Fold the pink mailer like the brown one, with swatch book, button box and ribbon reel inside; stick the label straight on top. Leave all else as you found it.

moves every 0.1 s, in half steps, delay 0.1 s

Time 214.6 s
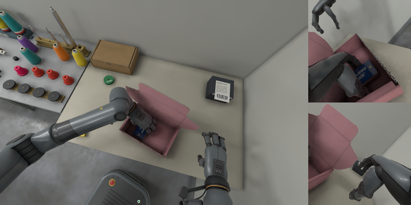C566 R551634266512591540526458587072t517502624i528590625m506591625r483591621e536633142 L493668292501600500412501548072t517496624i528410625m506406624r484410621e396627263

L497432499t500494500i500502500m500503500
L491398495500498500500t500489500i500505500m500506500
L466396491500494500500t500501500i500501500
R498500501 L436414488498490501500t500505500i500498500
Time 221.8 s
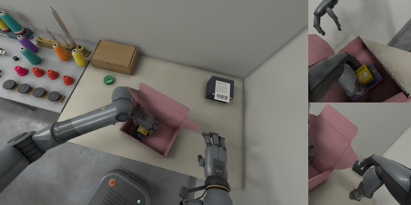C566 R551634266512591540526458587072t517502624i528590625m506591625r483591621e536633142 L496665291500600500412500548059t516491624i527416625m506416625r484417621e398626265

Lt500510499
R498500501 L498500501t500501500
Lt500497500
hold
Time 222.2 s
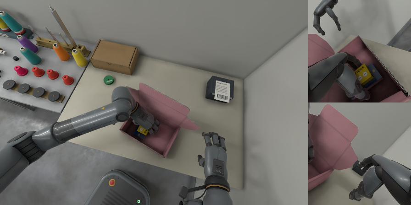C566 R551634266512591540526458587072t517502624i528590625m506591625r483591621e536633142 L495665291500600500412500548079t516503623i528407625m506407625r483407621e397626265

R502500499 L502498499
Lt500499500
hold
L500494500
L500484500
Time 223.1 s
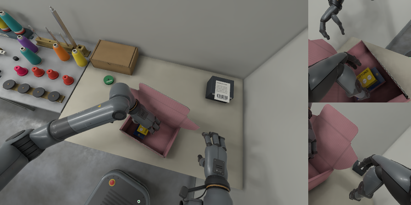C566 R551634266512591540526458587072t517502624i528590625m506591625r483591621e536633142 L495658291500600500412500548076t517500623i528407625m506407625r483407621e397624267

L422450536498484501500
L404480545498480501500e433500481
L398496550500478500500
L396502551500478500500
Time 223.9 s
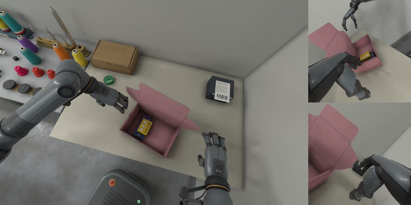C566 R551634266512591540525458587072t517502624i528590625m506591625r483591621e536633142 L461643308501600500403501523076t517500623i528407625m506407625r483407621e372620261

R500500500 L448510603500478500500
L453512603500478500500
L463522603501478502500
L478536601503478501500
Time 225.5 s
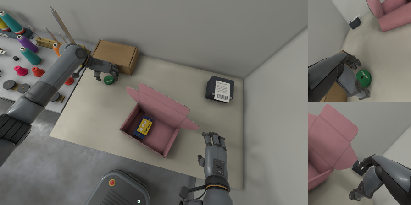C566 R551634266512591540526458587072t517502624i528590625m506591625r483591621e536633142 L444665360500600500401500483076t517500623i528407625m506407625r483407621e391612276

hold
Lm500499500
Lm500499500
hold
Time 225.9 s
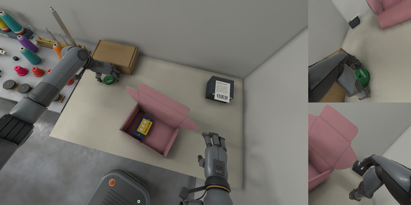C566 R551634266512591541526458587072t517502624i528590625m506591625r483591621e536633142 L444669360501600500401501483076t517500623i528407625m506408624r483407621e392612276

Lt500494500i500504499m500506500r500505500
Lt500488500i499509499m500511500r501510500
Lt500487500i499511500m500513501r501511500
Lt500487500i499513500m500512500r501511500
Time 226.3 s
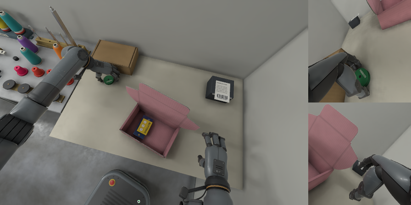C566 R551634266512591540526458587072t517502624i528590625m506591625r483591621e536633142 L444669360501600500401501483064t516494623i527413624m506414624r484414621e392612276

Lt500498500i500502500m500500501r500505500
Lt501494500i500505500m500501500r500505500
Lt501489499i499507499m500502499
Lt501487499i499509500
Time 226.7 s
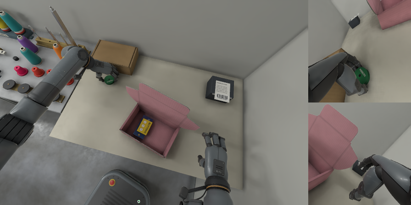C566 R551634266512591540526458587072t517502624i528590625m506591625r483591621e536633142 L444668360501600500401501483050t517486623i527420625m506420624r485422621e392612276

Lt501488498i499509499m500505499r500504500
Lt501488499m500505500r500504500
Li499509499
Lr500502500
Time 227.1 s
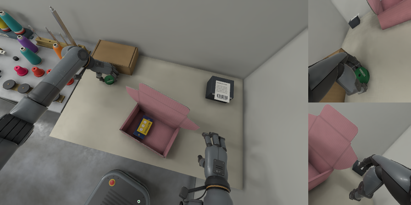C566 R551634266512591540526458587072t517502624i528590625m506591625r483591621e536633142 L444668360501600500401501483045t516484623i526422625m506422624r485427621e392612276

hold
L498480496
L499432492
L498404475500494500500
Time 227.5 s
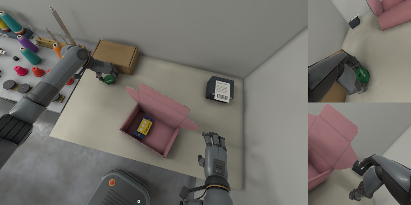C566 R551634266512591540526458587072t517502624i528590625m506591625r483591621e536633142 L444665360500600500401500483045t516484624i526422625m506422625r485428621e392612275

L497416438500486500500
L500438409500480500500
L505454395500476500500
L518466390497474499500
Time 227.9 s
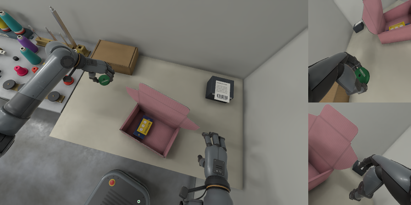C566 R551634266512591540526458587072t517502624i528590625m506591625r483591621e536633142 L444648345500600501404500472045t516484624i526422625m506422625r485428621e377616268

L536478387497474499500
L550488387498476501500
L556492391498476501500
L563494399498474501500e514536466
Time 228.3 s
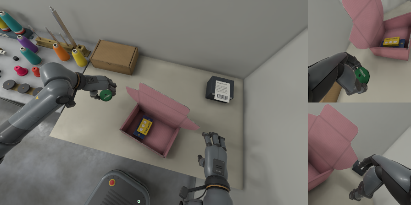C566 R551634266512591540526458587072t517502624i528590625m506591625r483591621e536633142 L452644321500600500411500454045t516484624i526422625m506422625r485428621e367622255

L580496413500474500500
L595498427500476500500
L606498437499476498500
L607500445497476499500
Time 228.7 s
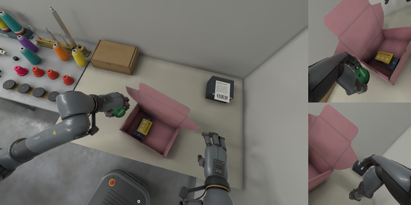C566 R551634266512591540526458587072t517502624i528590625m506591625r483591621e536633142 L467643304500600500420500440045t516484624i526422625m506422625r485428621e374630251

L608500447500476500500
L609500445500476500500
L609500445500476500500
L605510446500476500500
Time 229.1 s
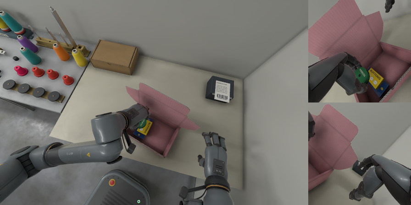C566 R551634266512591540526458587072t517502624i528590625m506591625r483591621e536633142 L494643290500600499435500424045t516484624i526422625m506422625r485428621e395634254

L595532453502478499500
L575560466502484499500
R498500501 L539592485
L509602501499498498500
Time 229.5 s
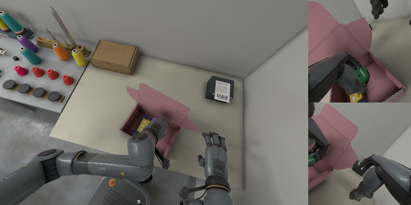C566 R551634266512591540526458587072t517502624i528590625m506591625r483591621e536633142 L512652282500600500446500416045t516484624i526422625m506422625r485428621e414635251

L496586506
L496556506
L498526501
L500506500
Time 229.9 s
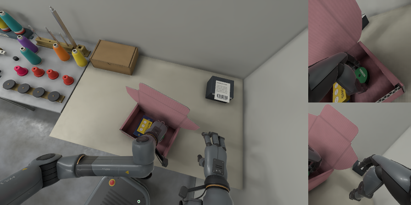C566 R551634266512591540526458587072t517502624i528590625m506591625r483591621e536633142 L513668283500600500447500415045t516484624i526423624m506422625r485428621e411637247

Lt502489498i500506499
hold
Lt501494500i500504500m500502500
Lt500499500i500501500m500501500
Lt499501500i500499500m500499500r500499500
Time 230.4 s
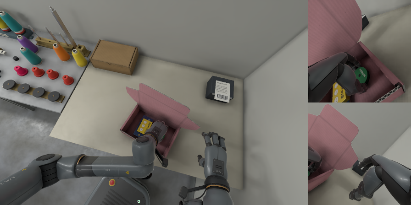C566 R551634266512591540526458587072t517502624i528590625m506591625r483591621e536633142 L513668282501600500447501415045t517484623i526422624m506422624r485428621e411637247

L498506501t500501500i500499500m500498500r500498500
Lt500502500i500498500m500497500r500497500
Lt500503500i500497500m500497500r500497500
Lt500509500i501491500m500492500r499490500
Lt500515500i501485500m500485500r499485500
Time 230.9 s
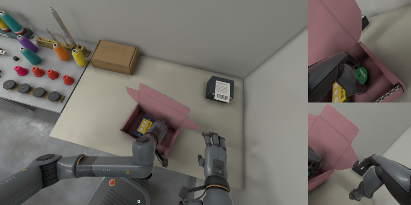C566 R551634266512591540526458587072t517502624i528590625m506591625r483591621e536633142 L513668282501600500447500415049t516486623i527421624m506420624r485425621e411637247

Lt501515500i501484500m500485500r499486500
Li501488500m500487500
Lt501500500i500498500m500491500
Lt500497500i500504500
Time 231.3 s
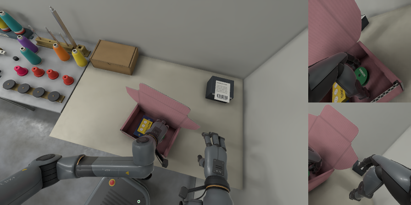C566 R551634266512591540526458587072t517502624i528590625m506591625r483591621e536633142 L513668282501600500447501415077t517500623i528405625m506409624r484411621e411638247

Lt500496500i499506500
Li500501500
Lt500497500i500501500m500501500
Lt500492501i500504501m500504501
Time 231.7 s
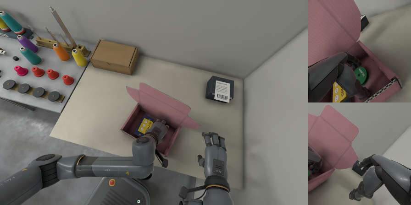C566 R551634266512591540526458587072t517502624i528590625m506591625r483591621e536633142 L513668282501600500447501415077t517499623i528408625m506403624r483409621e411638247

Lt500487501i499507501m500506501
Lt500486501i499508501m500507501
Lt500489500
Lt500495500i500503500
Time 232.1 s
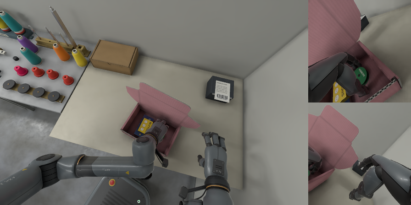C566 R551634266512591540526458587072t517502624i528590625m506591625r483591621e536633142 L513668282501600500447501415068t517493624i527411625m506406625r483409621e411637247

Lt500501500i500500499
Lt500504500
L498502501t500505500i500498500
L498492501t500505500i500497500
L497466499t500504500e503492512
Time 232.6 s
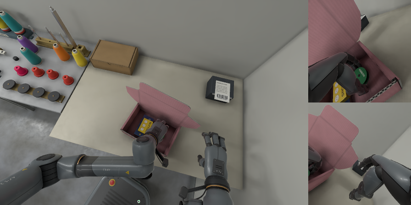C566 R551634266512591540526458587072t517502624i528590625m506591625r483591621e536633142 L513667282501600500447500415062t517490624i527413625m506410625r483409621e412637247

L497420497t500505500i500497500m500499500
L487394499
L465398509504502498500t500503499
L439424524507504495500
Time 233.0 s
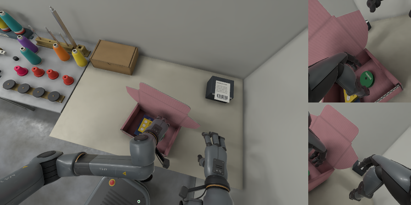C566 R551634266512591540526458587072t517502624i528590625m506591625r483591621e536633142 L512653282501600500446500416070t517496624i528410625m506410625r483409621e413636250

L413464540508506494500
L396490551510506493500e390502497
L388500554509506492500
L389502552509506492500
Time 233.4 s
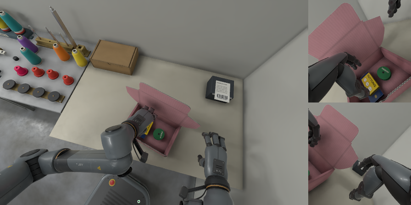C566 R551634266512591540526458587072t517502624i528590625m506591625r483591621e536633142 L494643290505600506443508418071t517497623i528409625m506409625r483409621e397636251

L391502551512506493500
L392500553512506493500
L394500556511506491500
L405504567511508491500
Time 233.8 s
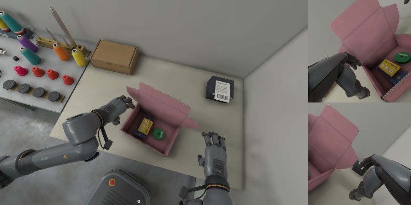C566 R551634266512591540525458587072t517502624i528590625m506591625r483591621e536633142 L471643302512598514440519422071t517497623i528409625m506409625r483409621e372632244

L426508586511508491500
L448504598511506491500
L467494597515506489500
L489472566517508488500
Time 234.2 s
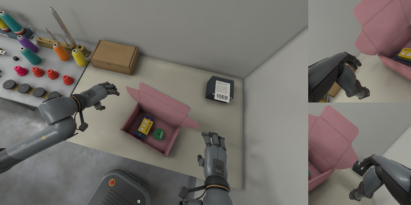C566 R551634266512591540525458587072t517502624i528590625m506591625r483591621e536633142 L454644320521596521438529427071t517497623i528409625m506409625r483409621e359625240

L517444499515508489500
L533436455512506493500
L522462465
L506490489
